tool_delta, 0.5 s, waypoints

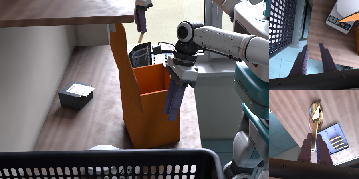R -13 734 1652, 10 99 11, -76 0 65, 13. L 63 713 973, -25 96 -15, -25 9 96, 30. Base. Camera 1045, -3 54 84, 100 6 0

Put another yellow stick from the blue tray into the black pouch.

R524500609500501502499 L500500500
